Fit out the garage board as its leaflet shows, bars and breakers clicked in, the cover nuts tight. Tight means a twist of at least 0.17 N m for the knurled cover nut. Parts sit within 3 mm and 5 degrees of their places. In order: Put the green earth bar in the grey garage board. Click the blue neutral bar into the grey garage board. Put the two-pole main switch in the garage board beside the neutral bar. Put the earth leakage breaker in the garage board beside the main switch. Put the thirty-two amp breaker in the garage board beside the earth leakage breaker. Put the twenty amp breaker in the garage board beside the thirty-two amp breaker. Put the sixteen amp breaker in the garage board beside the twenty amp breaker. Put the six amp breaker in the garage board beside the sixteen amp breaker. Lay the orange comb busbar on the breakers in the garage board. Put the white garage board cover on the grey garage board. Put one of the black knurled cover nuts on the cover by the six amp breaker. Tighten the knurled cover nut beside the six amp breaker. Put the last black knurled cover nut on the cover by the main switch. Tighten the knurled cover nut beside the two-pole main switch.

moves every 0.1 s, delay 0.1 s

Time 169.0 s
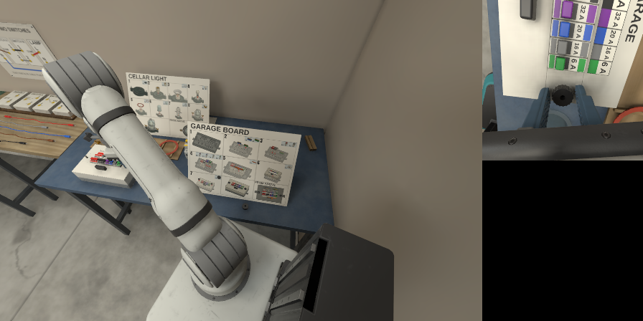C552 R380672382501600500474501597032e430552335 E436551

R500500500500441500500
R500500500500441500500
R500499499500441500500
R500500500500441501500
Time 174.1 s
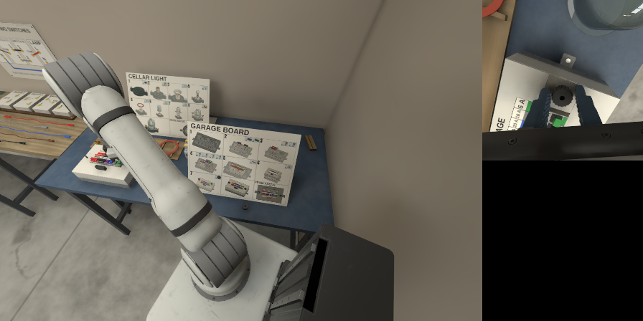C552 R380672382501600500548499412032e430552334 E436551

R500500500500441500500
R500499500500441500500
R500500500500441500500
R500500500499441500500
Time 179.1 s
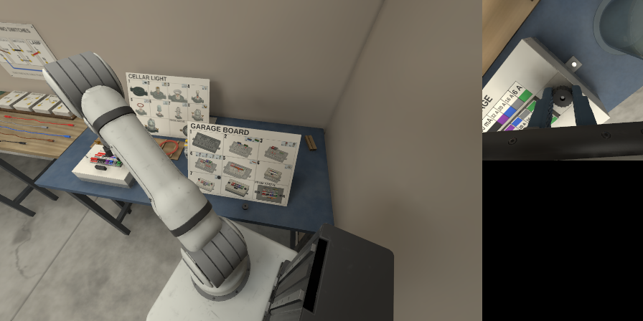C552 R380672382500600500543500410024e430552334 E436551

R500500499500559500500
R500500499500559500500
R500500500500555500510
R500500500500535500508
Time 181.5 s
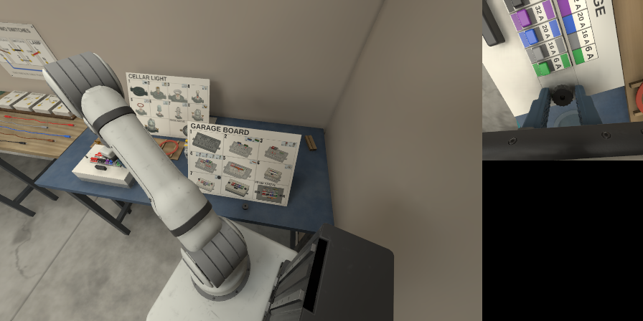C552 R380672382501600500530500596032e430552335 E436551

R500500499500445500487
R500500500500465500500
hold
R500500499500498500500
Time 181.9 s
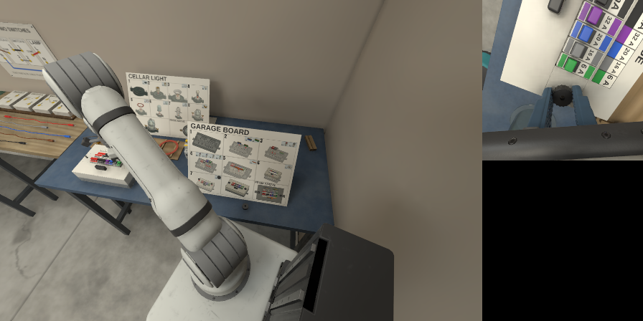C552 R380672382501600500466500594024e430552335 E436551

hold
hold
R500500500500525500490
R500500500500549500500
R500500500500558500500
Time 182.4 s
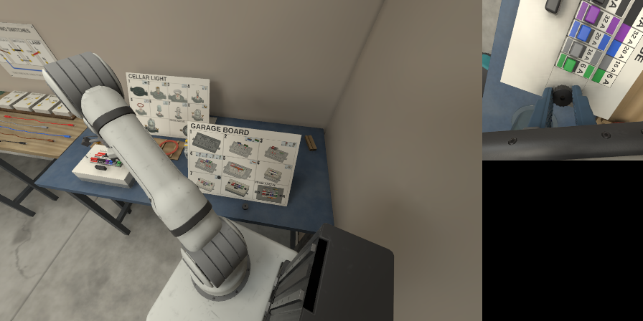C552 R380672382501600500490500600023e430553335 E436551

R500500500500558500500
R500500500500558500500
R500500500500558500500
R500500500500558500500
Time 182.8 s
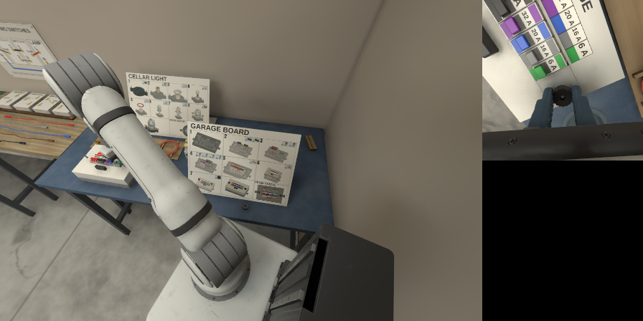C552 R380672382501600500570500571023e430553335 E436551

R500500500500556500500
R501500500500545500500
R501500500500533500500
R501500500500525500500
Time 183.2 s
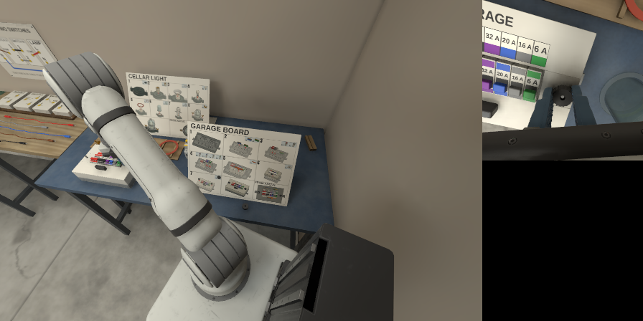C552 R380673382500600500600500505023e430552335 E436551

R501500500500522500500
R501500500500522499500
R501500500500521499500
R501500500500516500500
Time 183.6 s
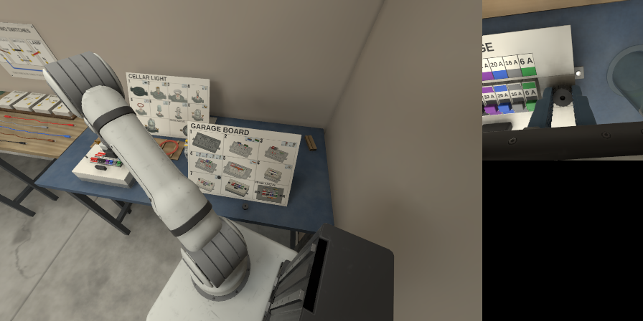C552 R380673382500600500597500476023e430552335 E436551

R500500500500494500500
hold
hold
hold
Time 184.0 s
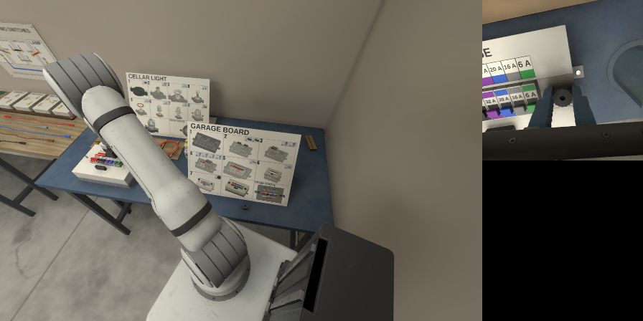C552 R380673382500600500597500474023e430552335 E436551

hold
R500500500500510500500
R500500500500521500500
R500500500500525500500
R500500500500491500500
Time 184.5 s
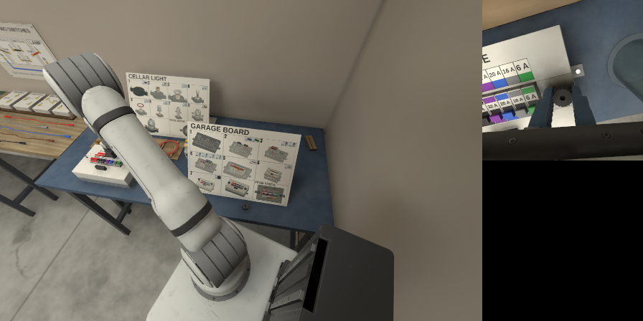C552 R380673382500600500592500461023e430553335 E436551

hold
hold
hold
hold
R500500500500511500500
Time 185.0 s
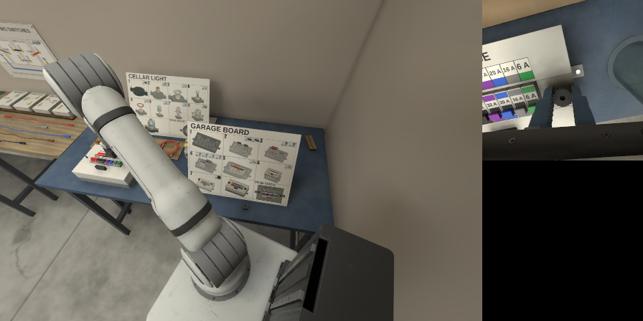C552 R380673382500600500595500468022e430553335 E436551

R500500500500522500500
R500500500500518500500
R500500500500509500510
hold
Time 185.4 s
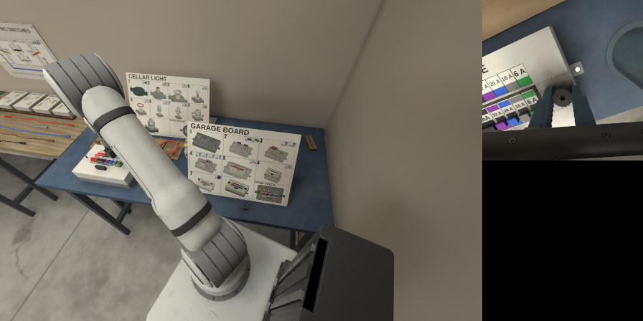C552 R380673382500600500587500451022e430553335 E436551

hold
hold
hold
hold
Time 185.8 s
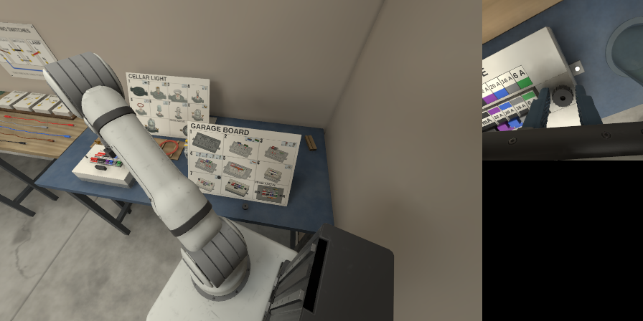C552 R380673382500600500586500449032e430553335 E436551

R500493500
R501484500
R505471499500501500500
R512461497500502500500
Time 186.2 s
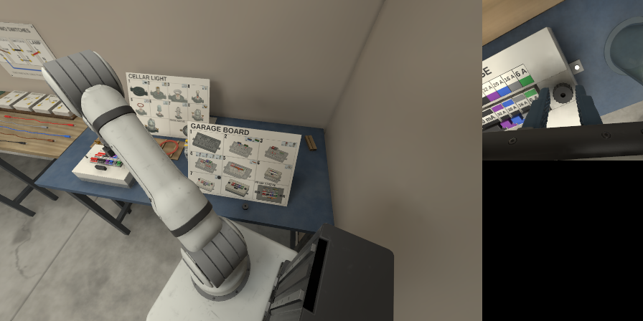C552 R381668382500600500586499448032e432549333 E436551

R530463491500505500500
R548471486500507500500
R558480483500509500500
R560486483500511500500
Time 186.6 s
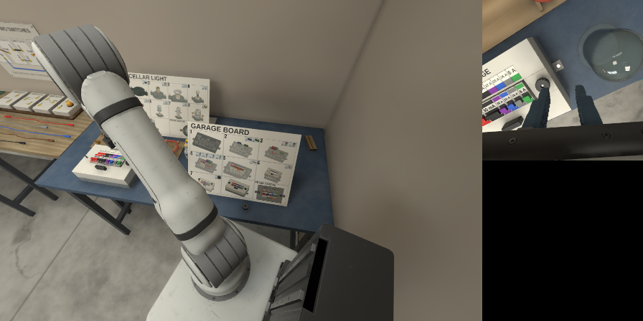C552 R393655379500600500582500443032e442538327 E436551

R561490483500512499500
R562493482500513499500
R562495482500513500500
R562496482500512500500
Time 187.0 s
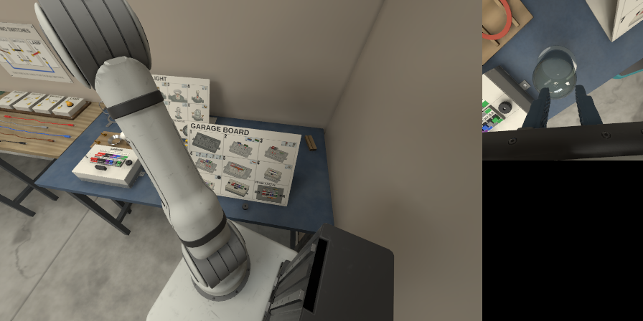C552 R423650370500600500569500427032e462524316 E436551

R562497483499511499500
R559498484499510499500
R549499486500508499500
R538499489500505499500
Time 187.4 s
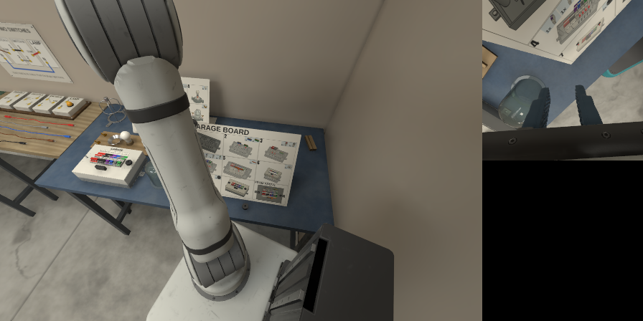C552 R446649363499600500558500418032e472520309 E436551

R529500492500503499500
R522500495
R512500497
hold
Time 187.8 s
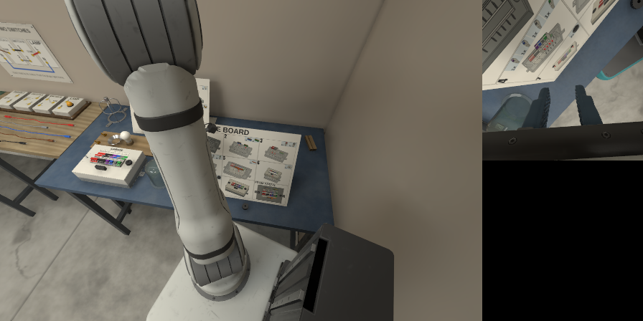C552 R460649359500600500553500415032e478518304 E436551

hold
R500500501500501500500
hold
R500499500500500500500 B505500505
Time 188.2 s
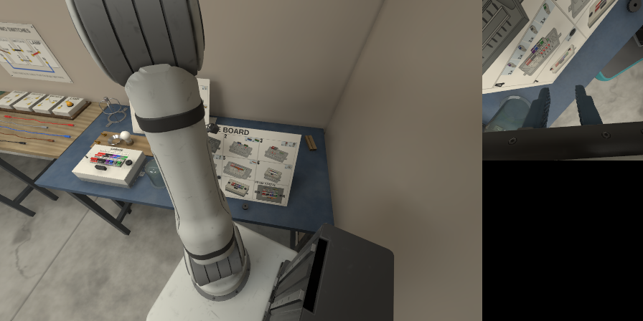C552 R460649359500600500552500415032e478518304 E436551

B512500513
B520501525
R498501500 B529501538
B537501549
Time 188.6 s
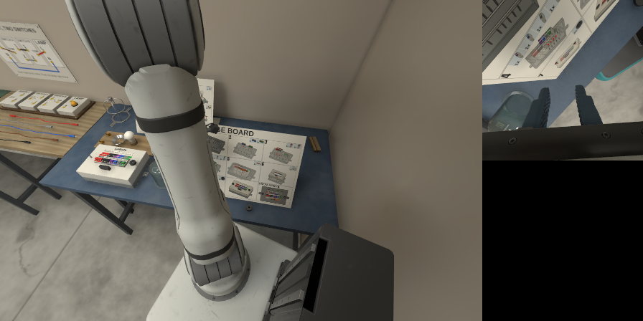C552 R460648359500600500553500415032e478518304 E436551

B542502558
B546502567
R499500500 B549504573
B551504577
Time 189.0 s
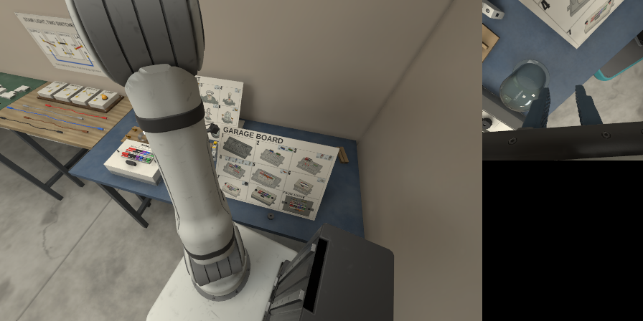C552 R460649359500600500553500415032e475518305 E436551

R499500500 B550505578
B549506577
B546508569
B540507558
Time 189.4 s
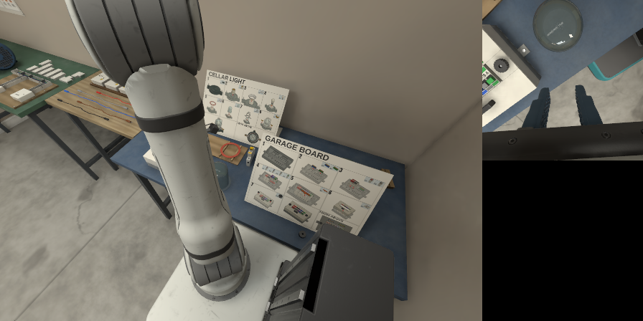C552 R460649359500600500553500415032e475518305 E436551

B532508547
B526511528
R500500499 B517511511
B508512499
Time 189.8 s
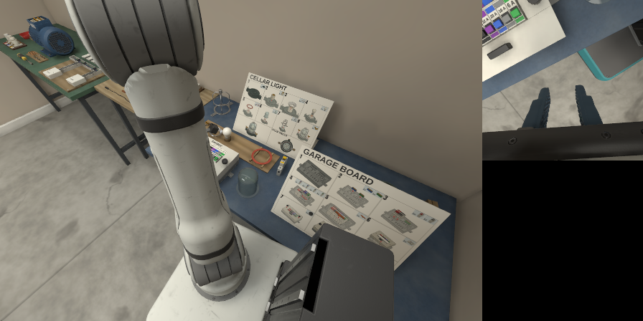C552 R460649359500600500553500415032e479518304 E436551

B503512490
B503512478
B505512462
R500500501 B507512443
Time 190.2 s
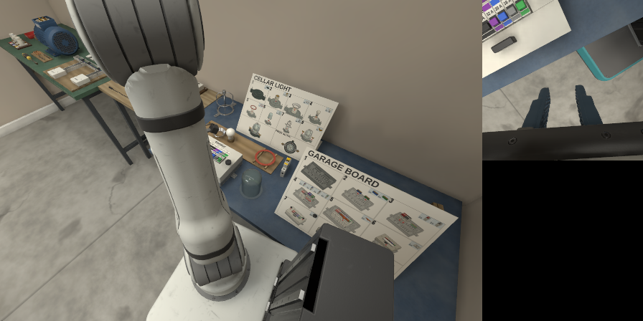C552 R460649359500600500553500415032e479518304 E436551

B509512424
R501500500 B510511409
R501500501 B511511397
R501500501500501500500 B511511393
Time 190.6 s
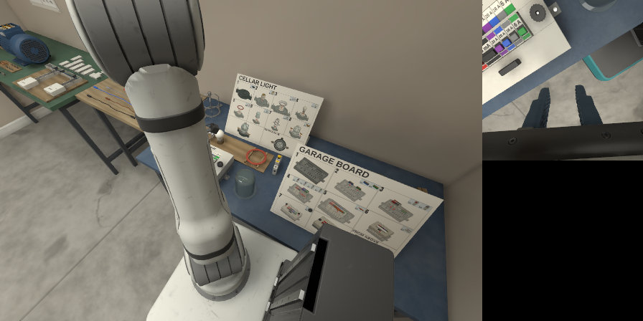C552 R460649359500600500553500415032e479518304 E436551

B510510394
B508510402
B505510418
B504508442
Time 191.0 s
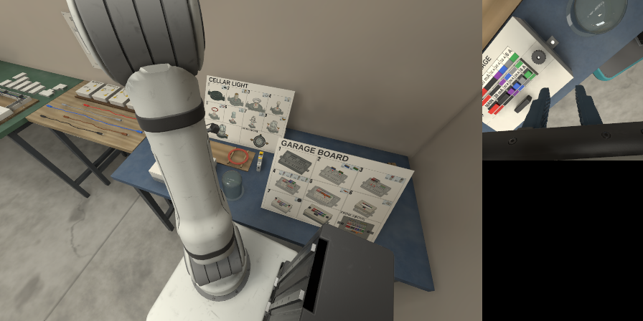C552 R460649360500600500552500414032e479518305 E436551

R499501501
R499500499500499500500
hold
hold
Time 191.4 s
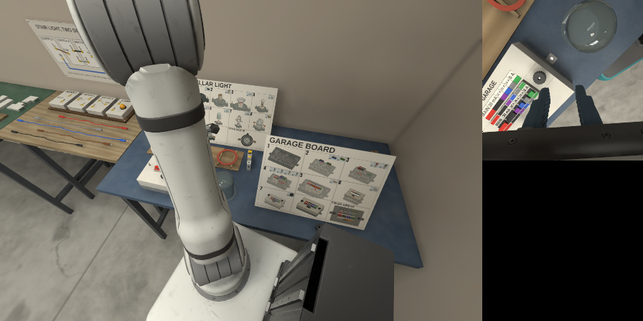C551 R460648359500600500552500415032e478518304 E436551

hold
hold
hold
hold
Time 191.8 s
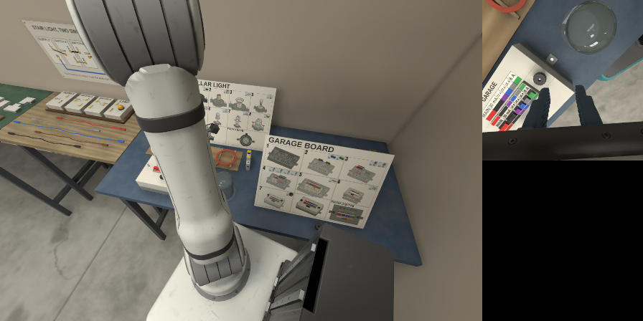C552 R460649359500600500553500415032e479518304 E436551

hold
hold
R504495500 B500500500
R510491501500499500500
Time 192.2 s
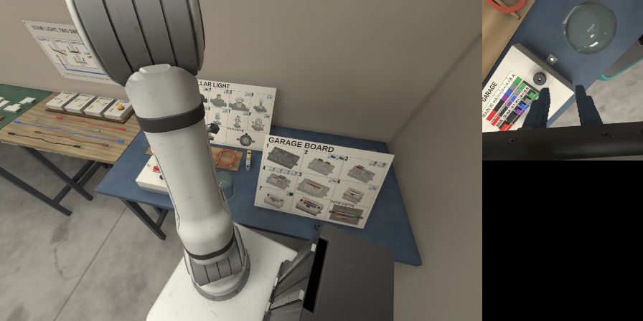C552 R460649359500600500553500415032e478518304 E436551

R523489502500497500500
R537489503500495500509
R550490502500493500500
R557492501500491499500
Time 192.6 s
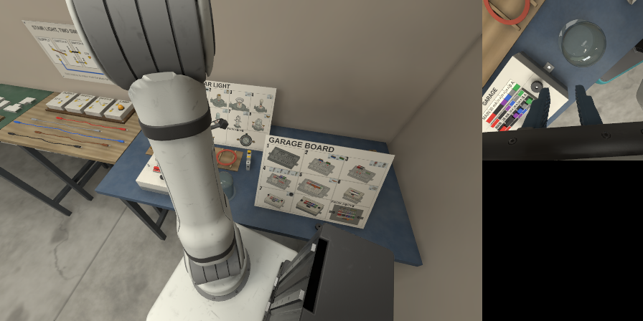C552 R470644360500600500556500417033e482517299 E436551

R561494499500490499500
R563496495500489499500
R562498492500488499500
R561499489500487499500
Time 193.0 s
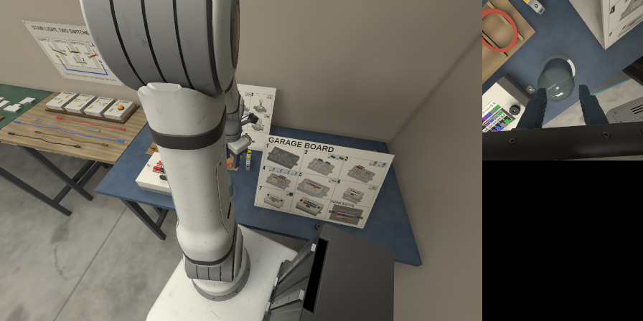C552 R499641359499600500569501428041e489516295 E436551

R561499485500486499500
R560500482500486499500
R558501478500486499500
R557503476500486498500
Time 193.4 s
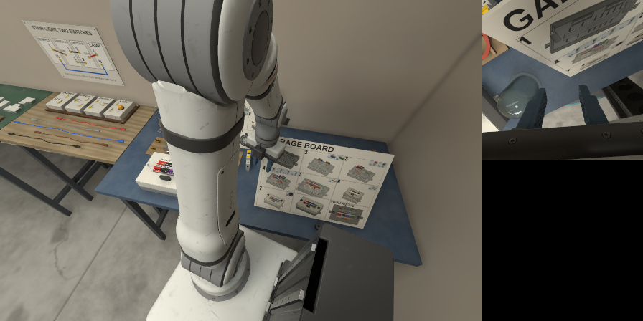C552 R525641352499600500583501444041e495516295 E436551

R555506473500486498500
R554510470499486499500
R552514467499486499500
R548518466499487499500
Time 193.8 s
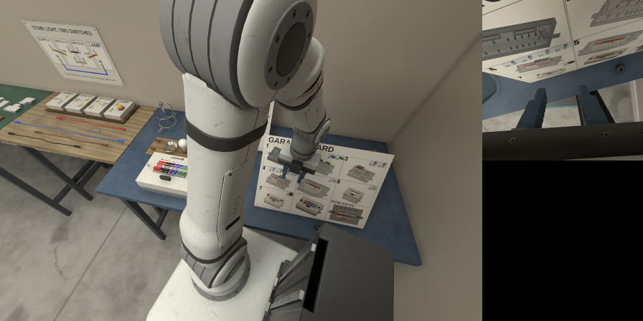C552 R545643342499600501591501460041e502517296 E436551

R544525465500488499500
R540532466500489499500
R533540470499490499500
R525545476499491499500
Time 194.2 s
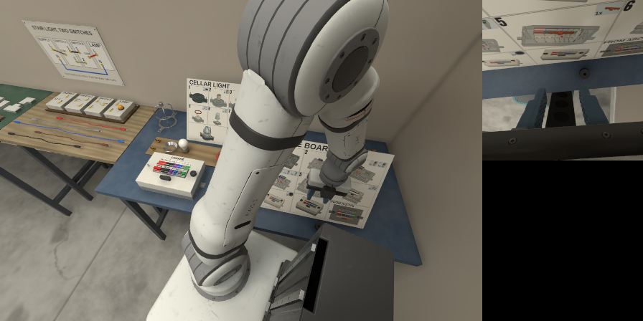C552 R565654327499600501597501477041e517522298 E436551

R516544485499493499500
R508538492499495499500
R503528496500497499500
R500517499
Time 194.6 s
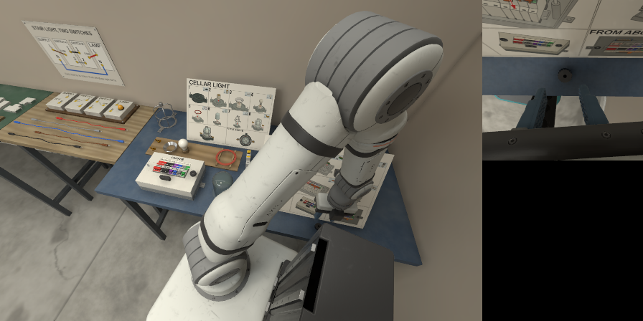C552 R572674320499600500599501488041e537532303 E436551

R499508500
hold
hold
hold
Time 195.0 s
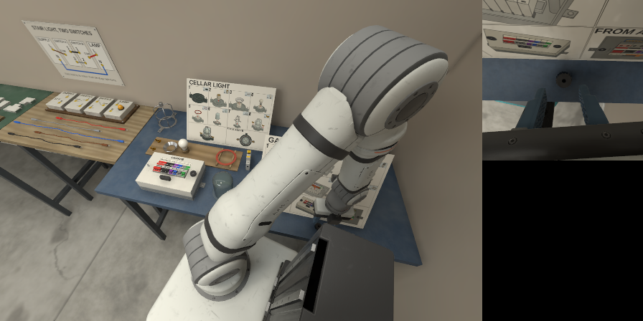C552 R572677320500600500599500488041e539533304 E436551

R500500500
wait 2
R500506500
R501514500
R501522500
R501527499
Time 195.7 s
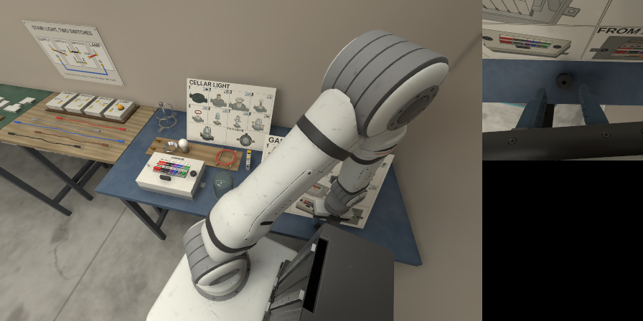C552 R573681320500600500599500488041e543537306 E436551

R500524499
R500518500500500500472
R500509500
hold
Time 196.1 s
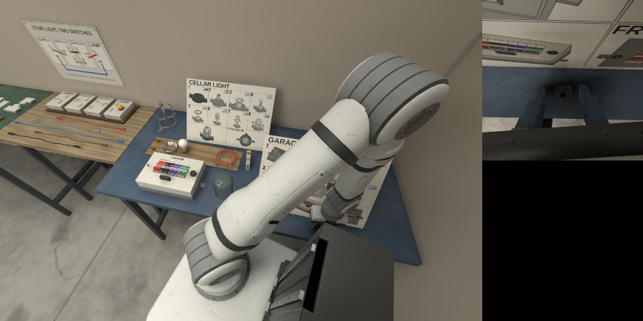C552 R573690319500600500599500488041e550543309 E436551

hold
hold
hold
hold
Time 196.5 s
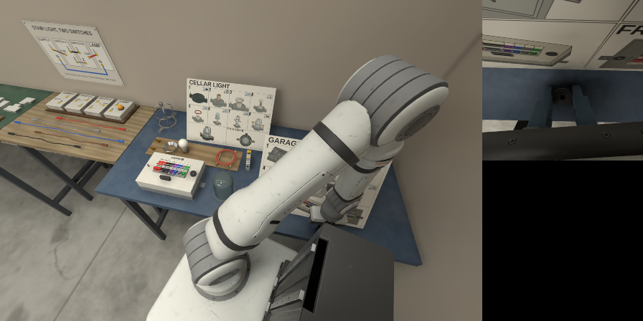C552 R573690319500600500599500488024e550543309 E436551

hold
R499493500500499500500
R499484501500497500500
R496471503500493500500
R491460507500489500500
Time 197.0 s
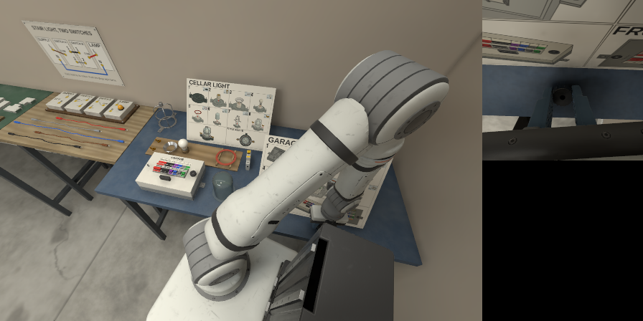C552 R573687320500600500600500490023e547540308 E436551

R482454514500483500500
R473454520500479500500
R465460525500476500500
R460467528500473500500
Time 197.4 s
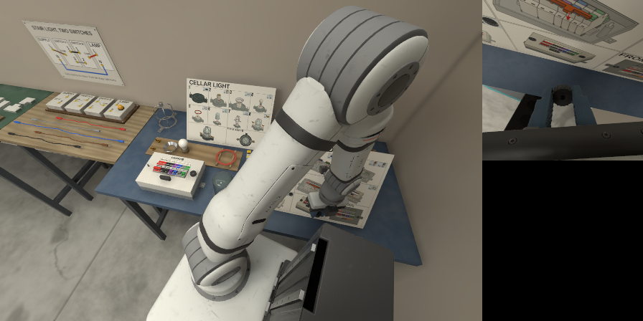C552 R564666326501600500598499519023e523525304 E436551

R457474529500471501500
R455480529500471501500
R454484529500470501500
R453487528500468501500
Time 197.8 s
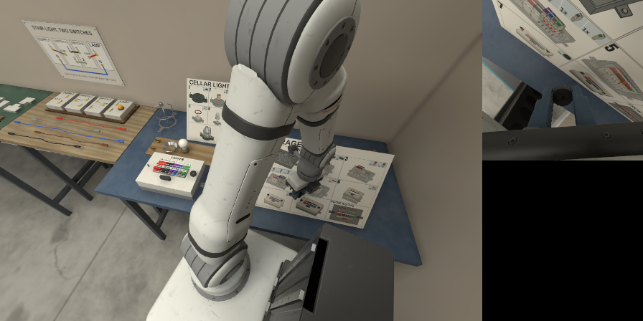C552 R545655339501600499581500559023e506519302 E436551

R453489527501467501500
R453492526501467501500
R453494525500467501500
R452495524500466501500
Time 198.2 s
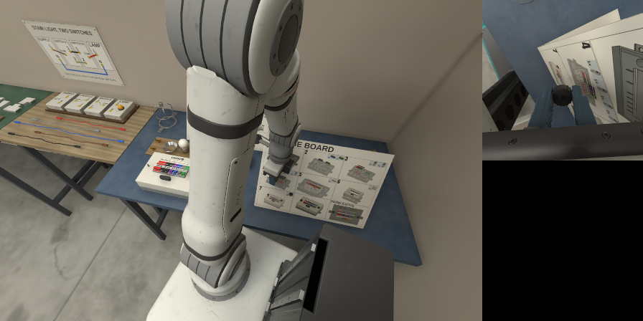C552 R527651349501600500549500587023e499518302 E436551

R452497523500466501500
R451498521501466501500
R451499520501465501500
R451499520500465501500
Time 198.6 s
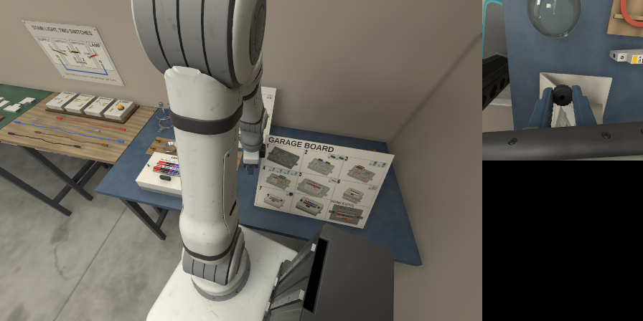C552 R503649359501600500493500600023e490518304 E436551

R450500519500466501500
R450501518500466501500
R449501516500466501500
R448502516500466501500
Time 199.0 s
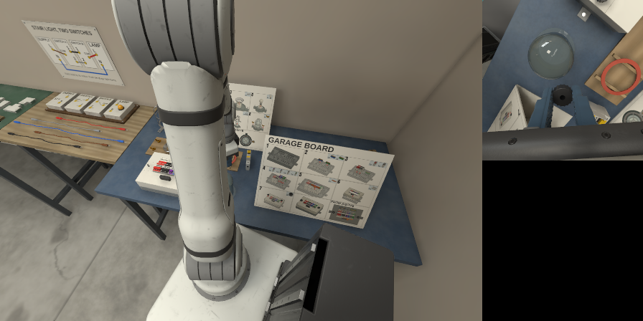C552 R482649367501600500444501583023e484519309 E436551

R448502515500466501500
R447503514500467501500
R446503513500468501500
R445503512500468501500
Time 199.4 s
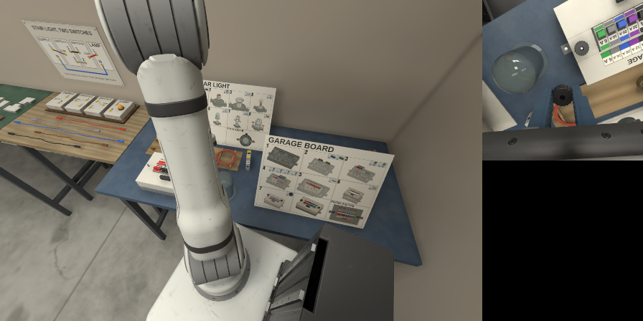C552 R462649372501600500414501550023e477521314 E436551

R444504511500469501500
R443505510500470501500
R441506509500471501500
R440507507500473501500
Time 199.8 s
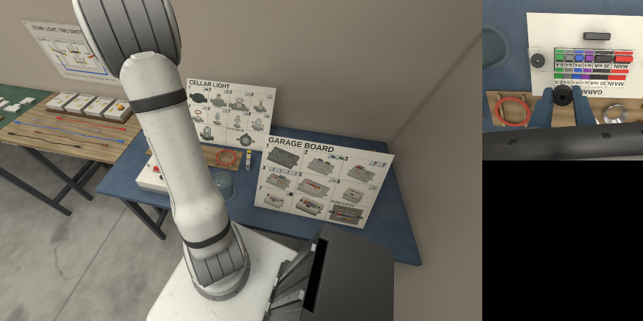C552 R438651376501600499400501506023e467525320 E436551

R440509506500475501500
R442512505500477501500
R450516504500482501500
R461518502500487501500
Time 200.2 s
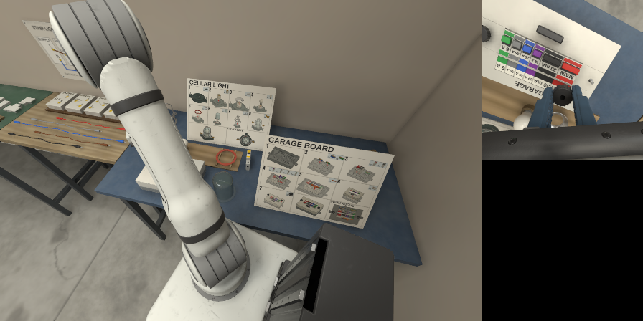C552 R413654379501600499405500467023e453532325 E436551

R477517501501493501500
R491514501501497501500
R499508500
R500502500500500500500
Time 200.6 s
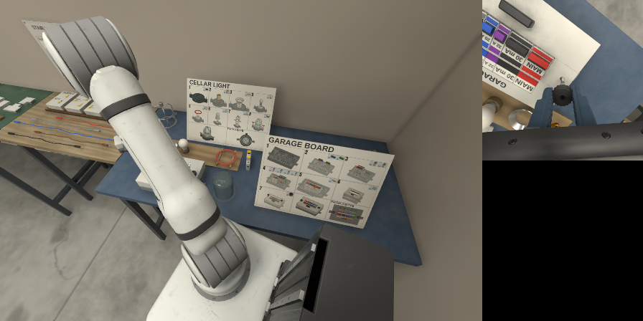C552 R401661379500600500411500455023e445538329 E436551

hold
hold
hold
R501505501
